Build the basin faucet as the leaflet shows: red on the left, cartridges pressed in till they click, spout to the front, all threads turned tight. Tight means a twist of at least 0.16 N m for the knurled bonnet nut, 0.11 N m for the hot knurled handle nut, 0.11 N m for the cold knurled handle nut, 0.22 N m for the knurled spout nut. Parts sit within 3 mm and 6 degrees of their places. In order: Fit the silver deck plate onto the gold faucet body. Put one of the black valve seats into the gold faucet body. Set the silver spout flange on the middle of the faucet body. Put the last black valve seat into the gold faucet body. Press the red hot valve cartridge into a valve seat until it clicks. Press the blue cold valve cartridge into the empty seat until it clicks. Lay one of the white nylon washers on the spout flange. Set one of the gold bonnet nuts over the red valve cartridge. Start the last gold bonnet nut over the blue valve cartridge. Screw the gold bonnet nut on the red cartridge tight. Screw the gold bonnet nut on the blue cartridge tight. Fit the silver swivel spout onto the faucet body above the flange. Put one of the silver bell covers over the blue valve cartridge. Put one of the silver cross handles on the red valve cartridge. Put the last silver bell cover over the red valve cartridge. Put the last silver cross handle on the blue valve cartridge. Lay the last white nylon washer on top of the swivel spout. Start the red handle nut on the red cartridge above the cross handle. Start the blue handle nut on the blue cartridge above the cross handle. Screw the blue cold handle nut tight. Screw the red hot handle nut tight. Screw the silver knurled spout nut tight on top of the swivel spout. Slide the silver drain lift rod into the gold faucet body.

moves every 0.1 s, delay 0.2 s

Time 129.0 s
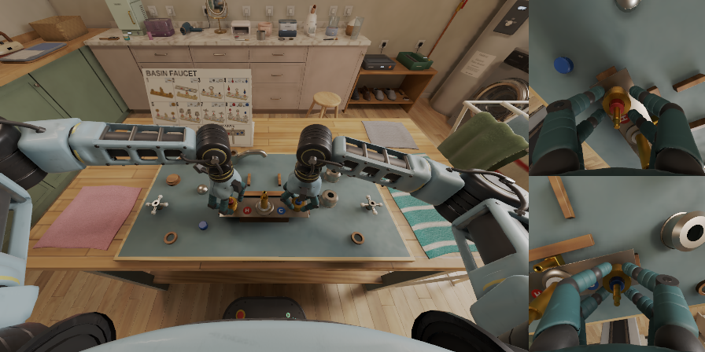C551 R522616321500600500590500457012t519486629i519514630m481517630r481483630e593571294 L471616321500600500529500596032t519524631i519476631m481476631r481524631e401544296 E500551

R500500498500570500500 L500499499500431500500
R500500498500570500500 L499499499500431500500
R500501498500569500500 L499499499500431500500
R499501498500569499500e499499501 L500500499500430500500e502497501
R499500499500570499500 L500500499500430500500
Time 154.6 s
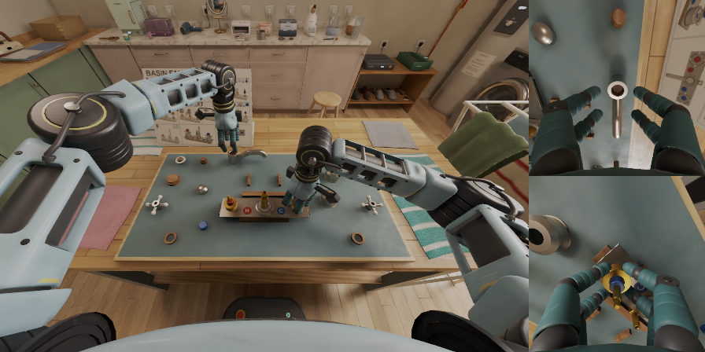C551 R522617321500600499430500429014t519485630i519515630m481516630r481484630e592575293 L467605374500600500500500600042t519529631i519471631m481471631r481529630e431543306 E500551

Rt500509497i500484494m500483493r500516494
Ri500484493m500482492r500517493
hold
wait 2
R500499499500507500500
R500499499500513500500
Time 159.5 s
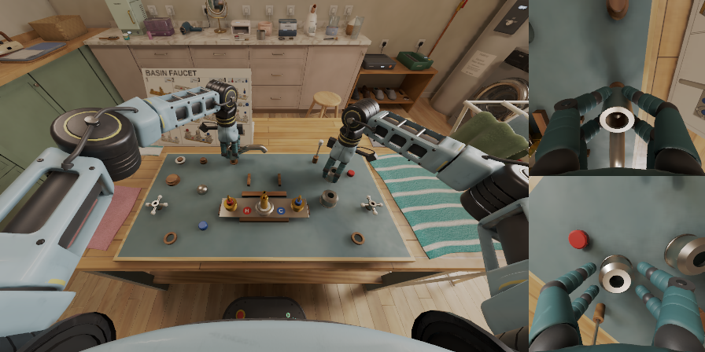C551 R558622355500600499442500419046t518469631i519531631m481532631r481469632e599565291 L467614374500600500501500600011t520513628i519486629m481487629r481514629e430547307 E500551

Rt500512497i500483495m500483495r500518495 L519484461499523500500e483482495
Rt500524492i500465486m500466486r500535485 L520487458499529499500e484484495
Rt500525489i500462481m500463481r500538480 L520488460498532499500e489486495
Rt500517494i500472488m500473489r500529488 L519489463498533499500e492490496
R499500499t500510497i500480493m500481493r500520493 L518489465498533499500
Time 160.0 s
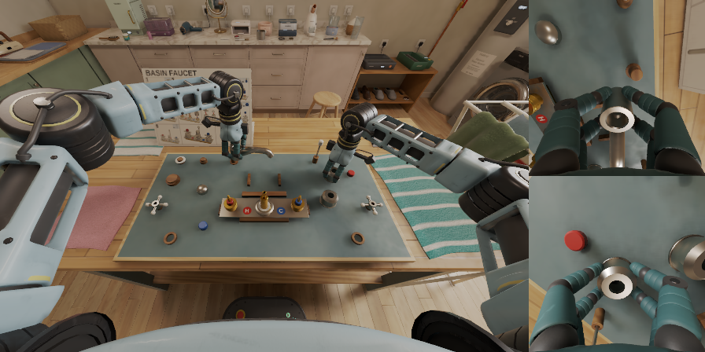C551 R559623355500600499442500419031t518477630i519524631m481523630r481476631e599565290 L474607361499600501528500596011t520513628i519486629m481487629r481514629e423539304 E500551

Rt500509498i500481494m500482494r500519494 L517489466498534499500
Ri500482494m500483494r500518494 L517489466498534499500
L516490467498534499500t498476487i501539471m501537472r501462472
L517490467498533499500
Rm500484495 L517491466498533499500
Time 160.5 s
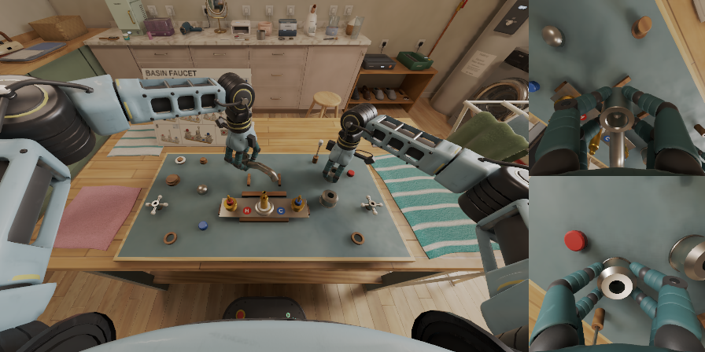C551 R559623356500600499442500419032t519476630i519524631m481523630r481476631e599565291 L482603347499600499571501571011t520513628i519486629m481487629r481514629e420536303 E500551

L518490464498533498500i501539471m501537472r501462472
L519491462498534498500i501539471m501537472r501462472
L521493461498532498500i501539471m501537472r501462472
L522497459499529499500i501539471m501537472r501462472
L518502465499522499500i501539471m501537472r501462472
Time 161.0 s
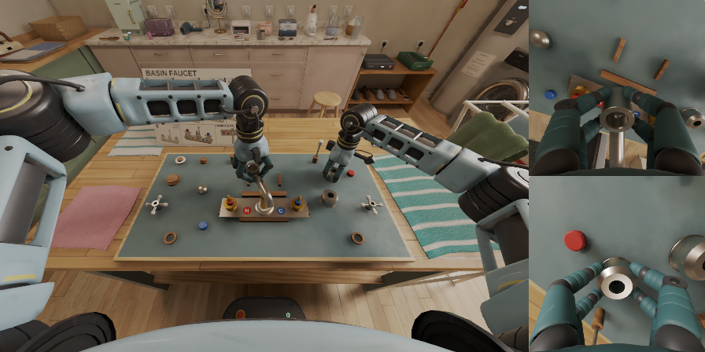C551 R559623356500600499442500419032t519476630i519524631m481523630r481476631e599565291 L490599332500600497596501528011t520514628i519486629m481487629r481514629e421534303 E500551

L512508475499513499500i501539471m501537472r501462472
L506511486i501539471m501537472r501462472
R499499499 L502510494i501539471m501537472r501462472
L500506498i501539471m501537472r501462472
L499502499i501539471m501537472r501462472
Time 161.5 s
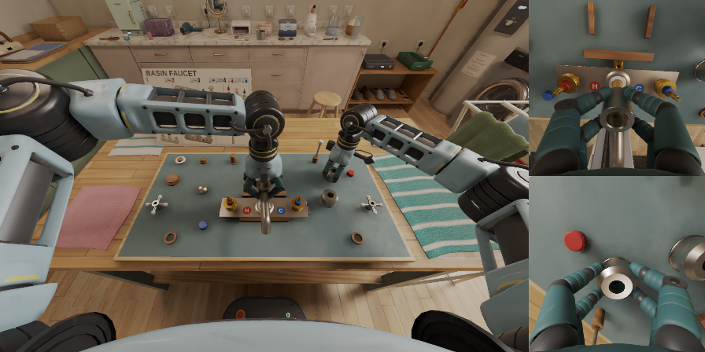C551 R558623356500600499441500419032t519476630i519524631m481523630r481476631e599565291 L496602321500600497600500504011t520514628i519486629m481487629r481514629e423535304 E500551

L499500499499500500500i502539471m502537472r502462472
Li502539471m502537472r502462472
Li502539471m502537472r502462472
Li502539471m502537472r502462472
Li502539471m502537472r502462472
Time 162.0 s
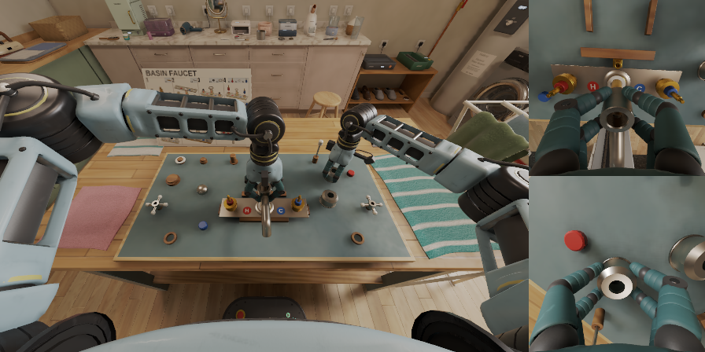C551 R558623356500600499442500419032t519476630i519524631m481523630r481476631e599565291 L496603321500600496600500504011t520514628i519486629m481487629r481514629e423536304 E500551

Li502539471m502537472r502462472
Rt499509498i501483495m501484495r501518494 Li502539471m502537472r502462472
L498498499i502539471m502537472r502462472
Li502539471m502537472r502462472
Li502539471m502537472r502462472
L499499499i502539471m502537472r502462472
Ri501483494m501485495r501517494 Li502539471m502537472r502462472
Ri501483494m501485495r501517494 Li502539471m502537472r502462472
Rm501485495r501517494 Li502539471m502537472r502462472
Ri501483494m501485495r501518494 L499500499i502539471m502537472r502462472
L499502499500499500500i502539471m502537472r502462472
L499503499i502539471m502537472r502462472
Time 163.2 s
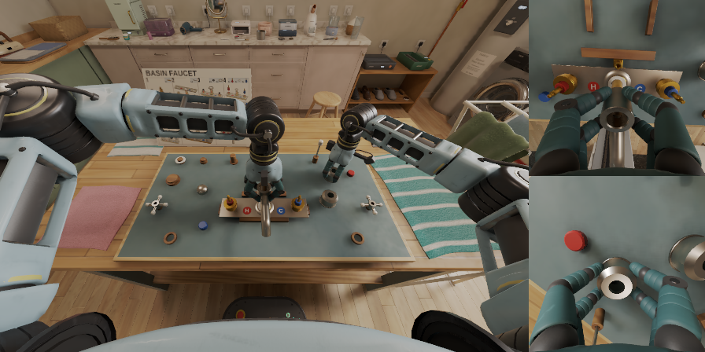C551 R558623356500600499442500419032t518476630i519524631m481524630r481476631e599565291 L496603321500600496600500504011t520514628i519486629m481487629r481514629e423536304 E500551

Ri501483494m501484495r501519494 L499504498500498500500i502539471m502537472r502462472
L499506498499498500500i502539471m502537472r502462472
L499510498499497500500i502539471m502537472r502462472
L499516499t498477488i502539471m502537472r502462472e503505502
L499520499i502539471m502537472r502462472
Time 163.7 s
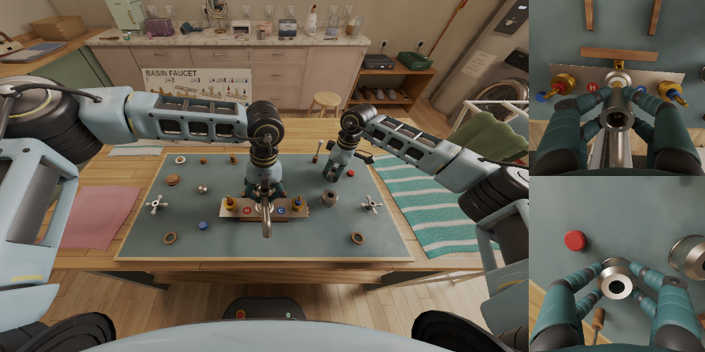C551 R558623356500600500441500419032t518476630i519524630m481523630r481476631e599565291 L496606321500600496600500506011t520514628i519486629m481487629r481514629e423537304 E500551

L499521499i502539471m502537472r502462472
L499520499i502539471m502537472r502462472
L499515499i502539471m502537472r502462472
L499510499i502539471m502537472r502462472
L499505499i502539471m502537472r502462472
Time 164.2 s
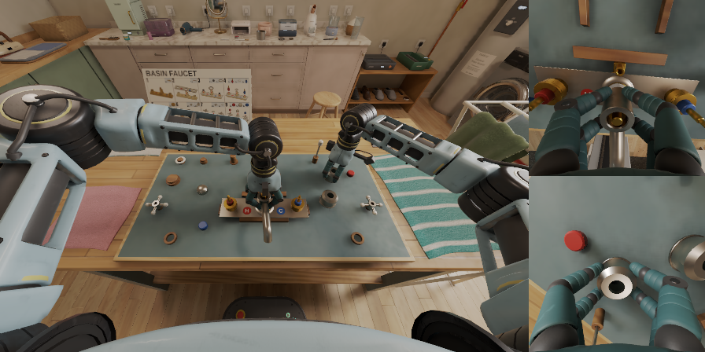C551 R558623356500600500442500419032t518476630i519524630m481523630r481476631e599565291 L496614321500600496600501508011t520514629i519486629m481487629r481514629e424540305 E500551

Li502539471m502537472r502462472
Li502539471m502537472r502462472
Li502539471m502537472r502462472
Li502539471m502537472r502462472
Li502539471m502537472r502462472
R499496498 L499500499t499488495i502522489m502521489r502478489
R497490497 Lt500499500i500499500m500499500r500499500
R493482493500499500500 Lt500502500i500498500m500498500r500502500
R486474486500497500500 L499500499501500500500t500504500i500496500m500496500r500504500
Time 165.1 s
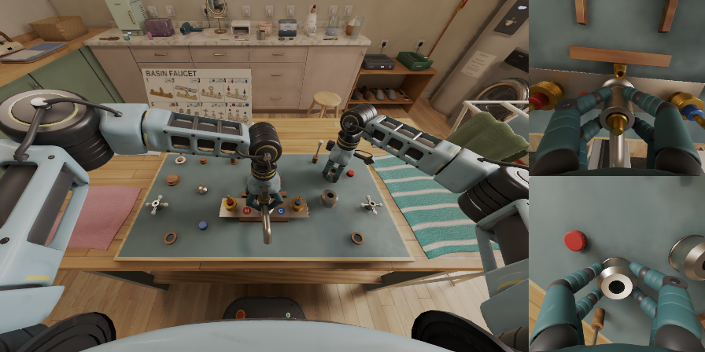C551 R558623356500600500441500419032t518476630i519524630m481523630r481476631e599565291 L496616321500600496600500507012t520514629i519486629m481487629r481514629e424541305 E500551

R477469478500493500500 L499496499t499509500i500492500m500490500r500509500
R468466470500490500500 L499487499t499512502i500489501m500488501r500511501
R461466464500487500500 L497474499m500489501r500511501
R458469460499485500500 L494461499t499504501i500495501m500495501r500505501
R456471458499484500500 L481458499500496500500
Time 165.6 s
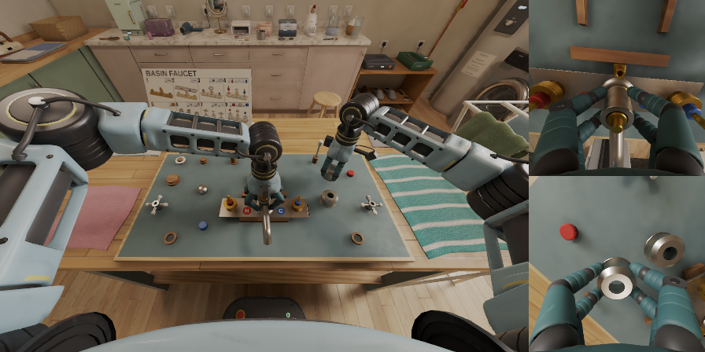C551 R552613349500600500447500415032t518476630i519524630m481523630r481476631e600562290 L496615321500600496600501507028t519523629i519478630m481478630r481522630e424540305 E500551

R455474457499484500500 L462465500500490500500
R454478457499484500500 L445476501499482500500t500496500i500504500m500504500r500496500
R453483456499486500500 L435485501499475501500e446493474
R459497461499489500500 L433490501499470501500i500504500m500504500r500496500e448495470
R470516471499492500500e488507508 L436493500500467502500i500503500m500503500r500497500
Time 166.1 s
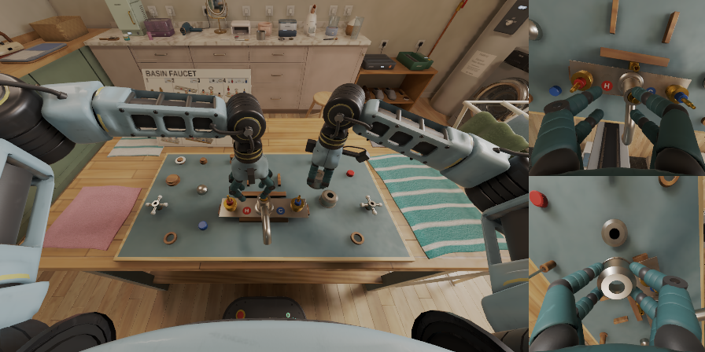C551 R533601332501600501467501406032t518476630i519524630m481523630r481476631e597559293 L486600321501600497598500517037t518526630i519473631m481473631r481527631e413534300 E500551

R483527482e492510504 L440495500500466502500t500494499i500510498m500510498r500490498
R492527491e497508501 L444496500500465502500t500498500i500503500m500503500r500497500
R498520496e500507499 L446500501500465502500t500493498i500511497m500511497r500490497
R500512499 L447506500500465502500t500502501i500496501m500496501r500504501
R500507499 L446512500500466502500r500504501
